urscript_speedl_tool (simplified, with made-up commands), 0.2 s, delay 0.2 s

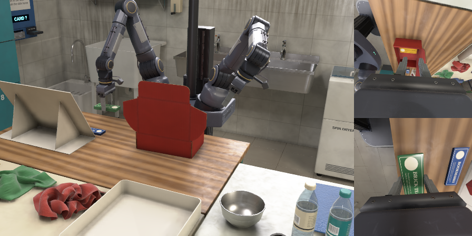R -348 670 1869, 0 100 0, -34 0 -94, 55. L 206 497 1464, -45 87 17, -35 0 -94, 30. Base. Camera 751, 1 36 93, 100 -2 0

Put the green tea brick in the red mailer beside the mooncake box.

right: speedl(in_tool([0.110, 0.106, -0.025, -0.01, -0.01, -0.67]), a=5)
right: rq_move(138)
left: speedl(in_tool([0.001, 0.004, 0.002, 0.00, 0.00, 0.00]), a=5)
left: rq_move(185)
set_base([0.000, 0.000, 0.00])
